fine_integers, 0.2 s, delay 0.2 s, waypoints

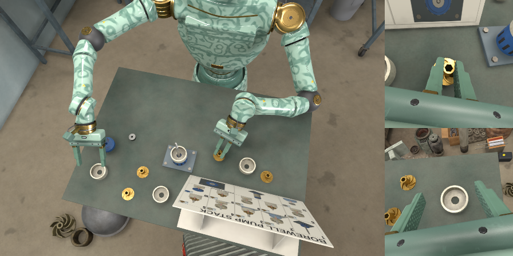R 764 -342 920, 70 15 -70, 19 -98 -2, 78. L 608 96 862, 68 -24 -69, -33 -94 0, 16. Base. Camera 926 101 1821, -38 -12 -92, -24 97 -3
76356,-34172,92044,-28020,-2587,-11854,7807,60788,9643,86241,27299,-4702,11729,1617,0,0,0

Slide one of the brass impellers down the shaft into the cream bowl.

76354,-34173,92046,-28014,-2680,-11929,7807,60827,7871,91466,27353,-4711,11576,802,-69,31,-1
